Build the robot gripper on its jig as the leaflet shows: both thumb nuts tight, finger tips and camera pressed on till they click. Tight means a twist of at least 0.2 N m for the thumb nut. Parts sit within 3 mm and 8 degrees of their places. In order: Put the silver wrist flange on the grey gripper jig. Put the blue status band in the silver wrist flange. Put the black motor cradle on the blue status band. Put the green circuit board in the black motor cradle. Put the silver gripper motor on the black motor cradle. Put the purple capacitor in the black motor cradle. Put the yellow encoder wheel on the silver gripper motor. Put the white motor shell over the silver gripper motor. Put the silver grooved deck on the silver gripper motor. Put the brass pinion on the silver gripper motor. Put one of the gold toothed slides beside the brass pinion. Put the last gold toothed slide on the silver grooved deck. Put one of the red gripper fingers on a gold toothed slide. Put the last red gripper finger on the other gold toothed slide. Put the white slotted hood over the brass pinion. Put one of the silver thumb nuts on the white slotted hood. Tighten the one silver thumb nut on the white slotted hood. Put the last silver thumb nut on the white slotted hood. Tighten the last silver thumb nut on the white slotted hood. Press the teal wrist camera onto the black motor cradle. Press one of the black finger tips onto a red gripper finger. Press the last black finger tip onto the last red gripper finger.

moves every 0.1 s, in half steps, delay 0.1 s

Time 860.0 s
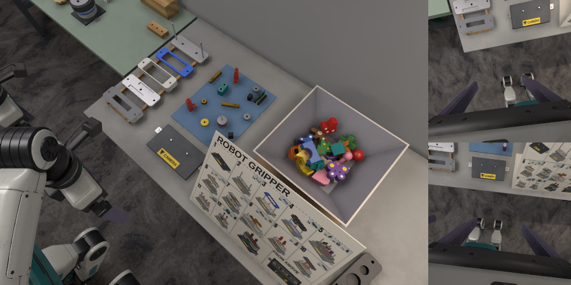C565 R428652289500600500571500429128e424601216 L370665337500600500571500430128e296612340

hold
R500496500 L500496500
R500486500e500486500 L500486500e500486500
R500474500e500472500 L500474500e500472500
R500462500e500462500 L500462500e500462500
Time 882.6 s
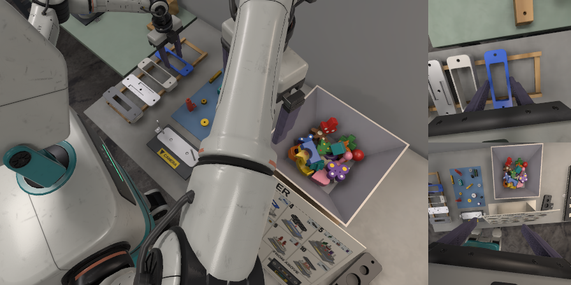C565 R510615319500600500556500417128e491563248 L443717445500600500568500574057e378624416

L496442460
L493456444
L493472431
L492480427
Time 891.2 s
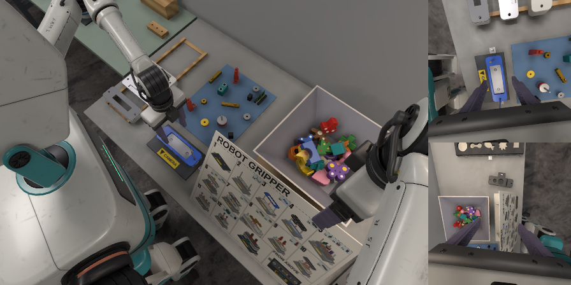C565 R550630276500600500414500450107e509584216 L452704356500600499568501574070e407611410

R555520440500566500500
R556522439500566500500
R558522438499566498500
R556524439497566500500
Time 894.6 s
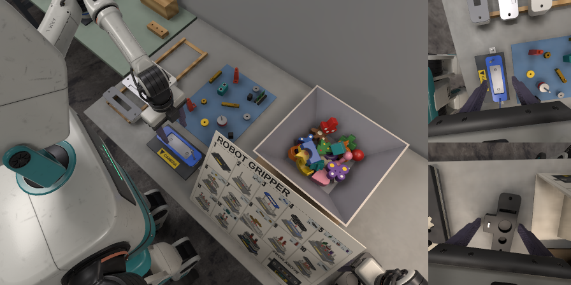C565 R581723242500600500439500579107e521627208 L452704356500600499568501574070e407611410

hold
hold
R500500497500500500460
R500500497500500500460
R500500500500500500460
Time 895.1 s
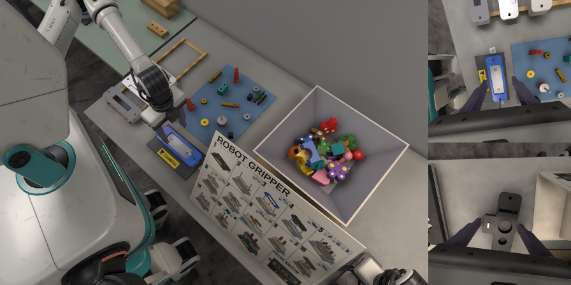C565 R581724242500600500439500579107e521627208 L452704356500600499568501574070e407611410

hold
R500500500500500500460
R500500500500500500490
R500500500500500500490
R500500500500500500490
hold
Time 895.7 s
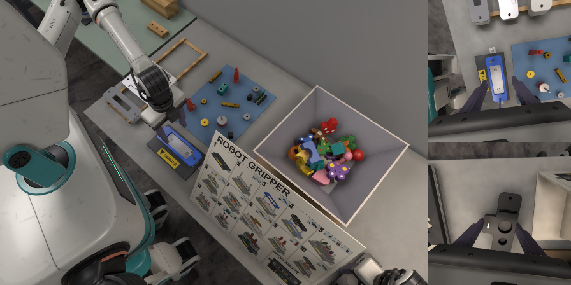C565 R581724243500600500439500579088e521627208 L452704356500600499568501574070e407611410

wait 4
R500482500 L513496507500504500500
R500462500 L528494519500508500500
R501434502 L545490530500514500500
R500414503 L560486539500520500500
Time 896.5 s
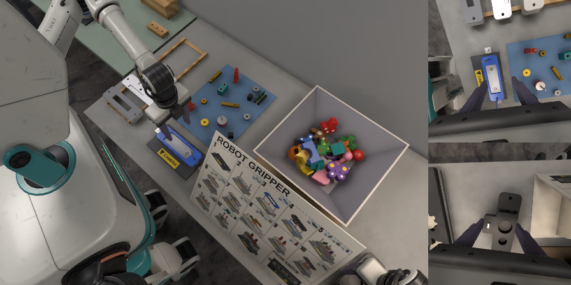C565 R581716242500600500439500579088e520624206 L458703360500600499572501569070e408611410

R500402500 L571484546500522500500e520492489
R500398500 L576484549500524500500
R500396500 L578482552502526499500
R500396500 L577482551502524499500
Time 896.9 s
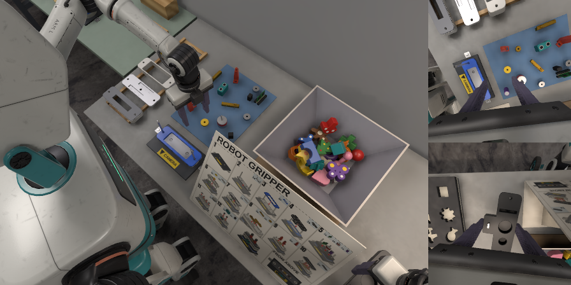C565 R581694242500600500439500579088e518618203 L475699370499600499584501555070e413611408

R500396500 L572484547502522499500
R498396501 L563486539502520499500
R500396500 L545490530502516499500
R501398502500498500500e501458520 L529494520500510497500
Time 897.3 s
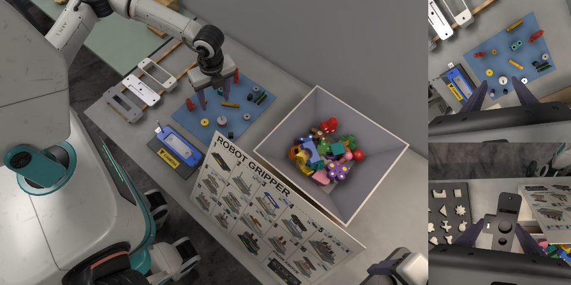C565 R581671242500600500439500579088e517611204 L488696379499600500591501542070e420613405

R497398505500490500500 L513496510
R495400509498480501500 L504498502
R491416515498462501500
R488436523500446500500
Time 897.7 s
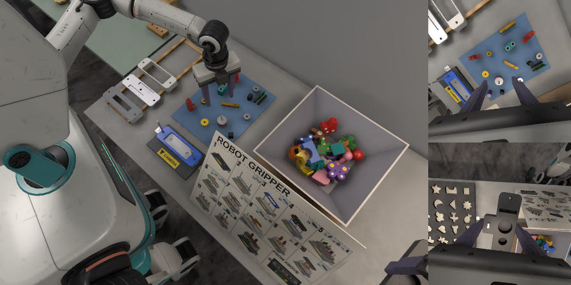C565 R580650244499600500427500568088e517603210 L490695381500600500592500540070e420613405

R486456527500440500500
R485470525500438500500
R485482525500438500500
R485488525500438500500
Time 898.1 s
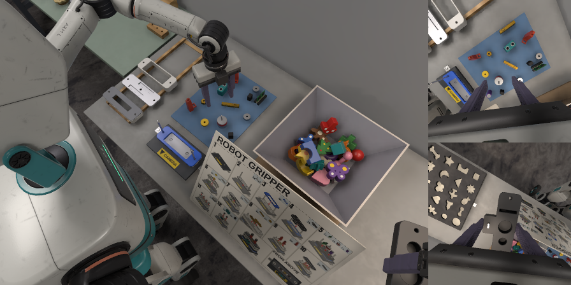C565 R577642250500600500404500527088e517600212 L490695381500600500592500540070e420613405

R486492527501438502500
R486496527501438502500e499494506
R485500525500438500500e498494501
R483500524500438500500
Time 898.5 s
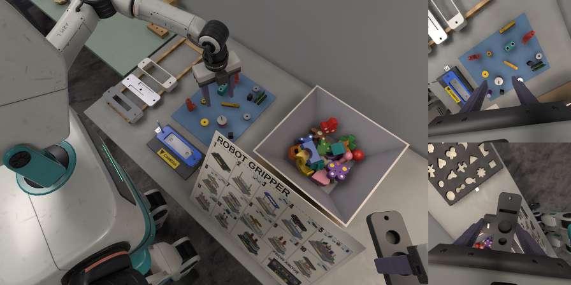C565 R574641256500600500402500479088e517599213 L490695381500600500592500540070e420613405

R485502525501438502500
R486502527501438502500
R485502525500438500500
R486502524500440500500
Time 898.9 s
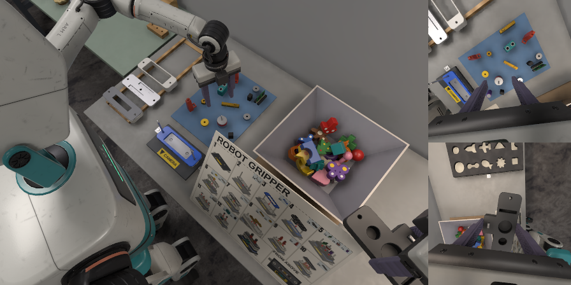C565 R570642261500600500423500436088e518600214 L490695381500600500592500540070e420613405

R488500520500452500500 L500500500
R491500515500466500500
R495500507500480500500
hold
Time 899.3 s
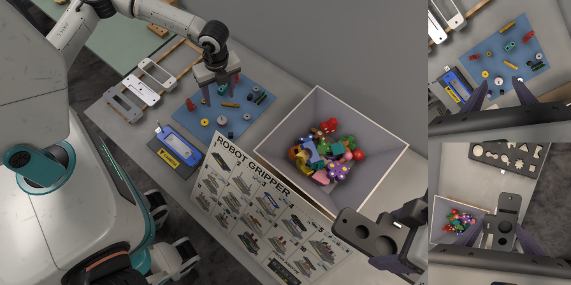C565 R568642265500600500444500417088e518600214 L490695381500600500592500540070e420613405

R500498500
hold
B500500501
B500500507
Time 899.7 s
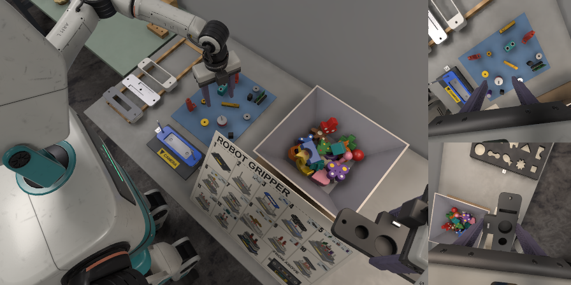C565 R568642265500600500445500417088e518601215 L490695381500600500592500540070e420613405

B500500519
R500498503 B500500532
L498500504 B500500544
R498498504 B500500555
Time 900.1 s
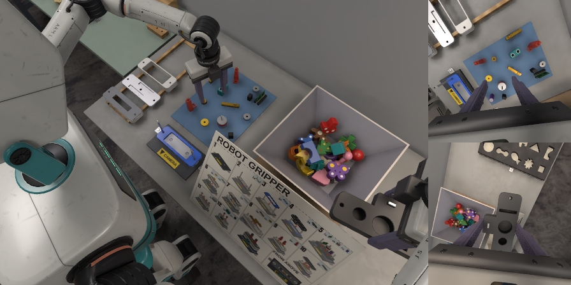C565 R569642280500600500452500412088e524600225 L480695388500600500587500548070e409613406

L498500501 B500500563
R499498503500498500500 B500500569
L498500501 B501500572
B501500573
